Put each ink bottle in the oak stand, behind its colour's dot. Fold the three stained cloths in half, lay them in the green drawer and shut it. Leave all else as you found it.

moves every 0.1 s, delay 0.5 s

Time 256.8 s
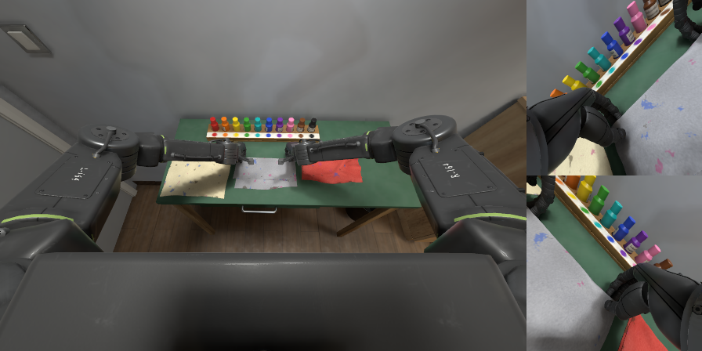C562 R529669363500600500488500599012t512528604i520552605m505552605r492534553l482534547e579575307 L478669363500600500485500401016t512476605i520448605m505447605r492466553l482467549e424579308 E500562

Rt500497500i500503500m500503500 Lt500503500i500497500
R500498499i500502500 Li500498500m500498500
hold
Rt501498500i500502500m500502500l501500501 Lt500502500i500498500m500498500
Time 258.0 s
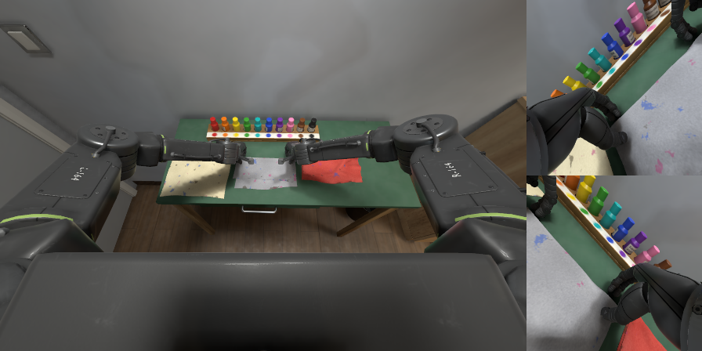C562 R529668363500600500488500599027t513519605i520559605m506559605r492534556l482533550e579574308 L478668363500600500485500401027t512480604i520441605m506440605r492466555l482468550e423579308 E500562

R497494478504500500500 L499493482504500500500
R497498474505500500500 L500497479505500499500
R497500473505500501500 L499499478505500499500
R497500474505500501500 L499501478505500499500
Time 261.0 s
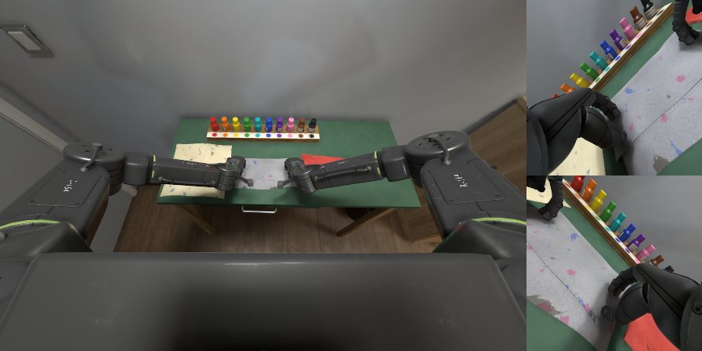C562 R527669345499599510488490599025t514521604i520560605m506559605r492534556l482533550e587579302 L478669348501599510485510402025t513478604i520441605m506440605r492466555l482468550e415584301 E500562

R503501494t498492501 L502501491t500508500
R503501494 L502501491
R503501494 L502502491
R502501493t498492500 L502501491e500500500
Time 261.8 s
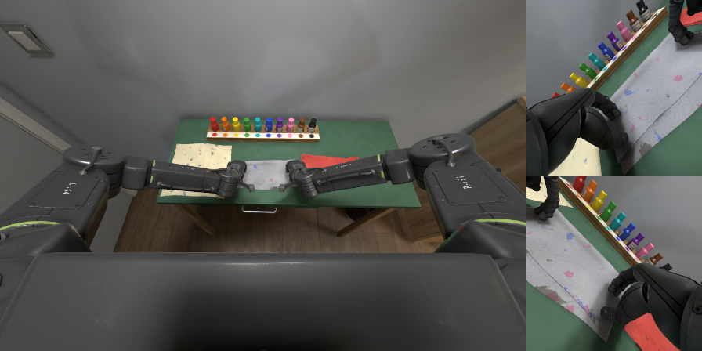C562 R528669343499599510488490599027t513520605i520560605m506559605r492534556l482533550e589580301 L480669343501599510485510402029t513482604i520441605m506440605r492466555l482468550e414586300 E500562

hold
hold
Rt499495501
L500500498t501508502
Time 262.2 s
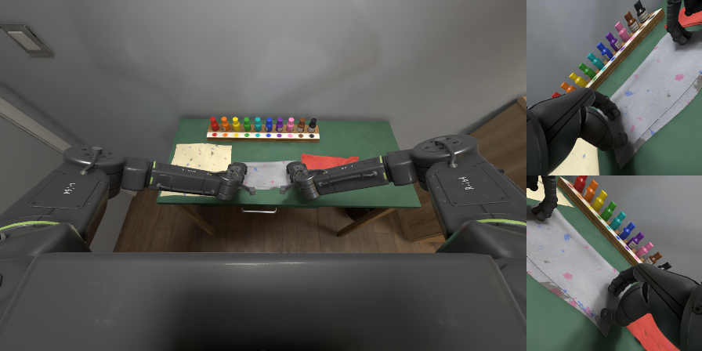C562 R529669341499599510488490599029t513518604i520560605m506559605r492534556l482533550e590579300 L480669340501599510485511402027t512480604i520441605m506440605r492466555l482468550e414585300 E500562

R501496498 L500496498
R501491499 L500490498t501509501
R500486500 L500486499
R499483502t500499500i500503500m500503500e501488505 L499483502t500501499i500498500m500498500
R497481506498500500500t501502500 L498482507499501500500t500497499i500497500
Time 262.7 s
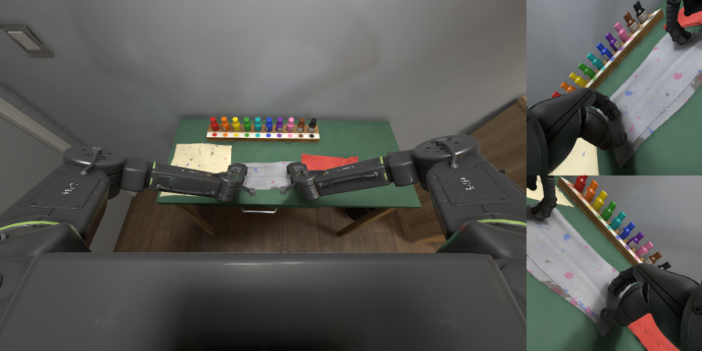C562 R529669341499599510488490599028t513518604i520560605m506559605r492534556l482533550e590580300 L480669340501599510485510402027t512480604i520441605m506440605r492466555l482468550e414585300 E500562

R496481511496500500500t501502499m500503500 L496481513497501500500t500498499i500496500m500497500
R495479517494500499500t501499499i500504500m500505500 L494480519495501501500t499501500i500495500m500495500
R494479520494500499500t500499500i500502500m500502500 L492478523494501501500t499501500i500497500m500497500e498475511
R495481519494500499500t500496500i500504500m500504500 L493480522495501501500t500503500i500496500m500496500e500477511
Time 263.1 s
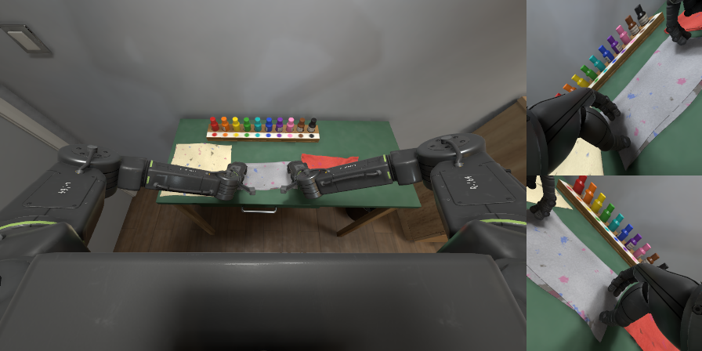C562 R529665341499599510488490599034t512514605i520560605m506560605r492534556l482533550e591577300 L480665340501599510485510402036t513488605i520440605m506439605r492466555l482468550e412583300 E500562

R496485515495500499500i500503500 L494485517496501500500t500502500
R497491508 L497491509
hold
hold
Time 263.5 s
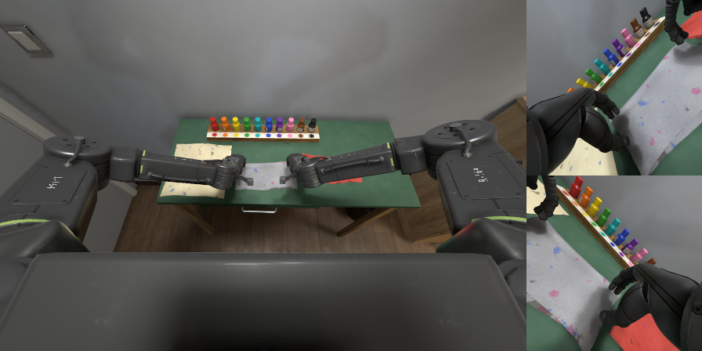C562 R527658346499600504488496599038t513514604i520564606m506565605r492534556l482533550e590571304 L478659346501600505484505402039t513487605i520435605m506435605r492466555l482468550e411577303 E500562

hold
L500500499
hold
R500499499 B500506500
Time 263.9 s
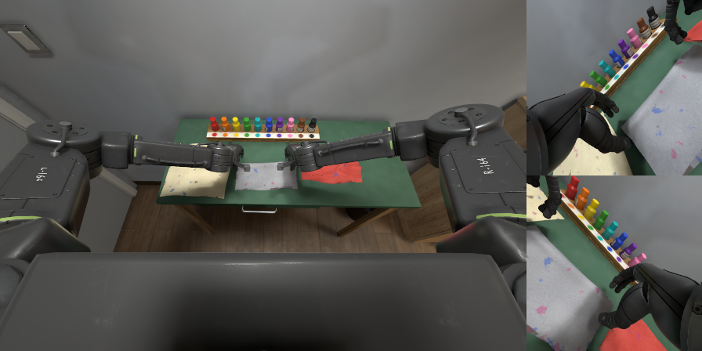C562 R526654350500600500488500599043t512511604i520567605m506567605r492534556l482533550e588567306 L477654350501600502483502402044t513489605i520432605m506432605r492466555l482468550e411572304 E500562

B500516500
B500529500
B500540500
B500549499
L497500499500500500500 B500556499
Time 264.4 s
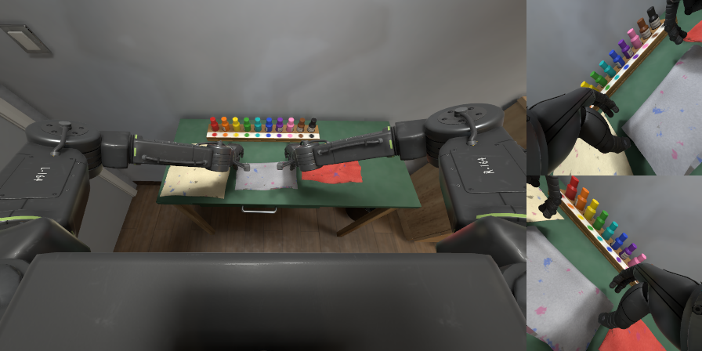C562 R526655350500600500488500599043t512511604i520567605m506567605r492534556l482533550e587567306 L476654350501600502483502402044t513489605i520432605m506432605r492466555l482468550e410572304 E500562

B500561500
B501563500
B501562499
B500560499
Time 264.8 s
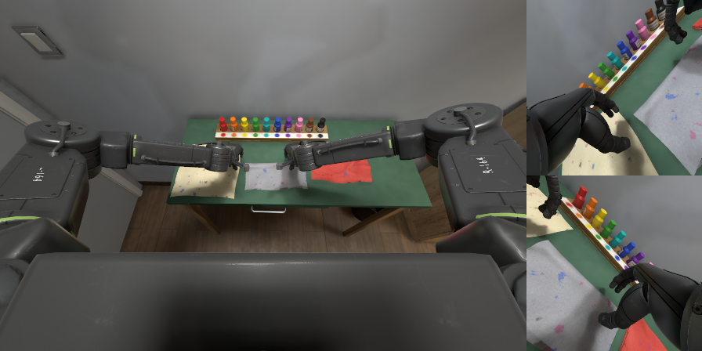C562 R525654350500600500488500599043t512511604i520567605m506567605r492534556l482533550e587567306 L476655350501600502483502402044t513489605i520432605m506432605r492466555l482468550e409572304 E500562

B500556500
B500549500
B500540500
B500529500
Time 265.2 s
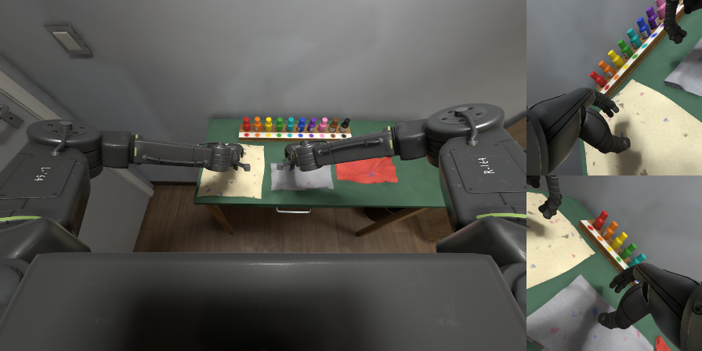C562 R526654350500600500488500599043t512511604i520567605m506567605r492534556l482533550e588567306 L477655350500600502483502402044t513489605i520432605m506432605r492466555l482468550e411572305 E500562

B500517500
hold
hold
hold
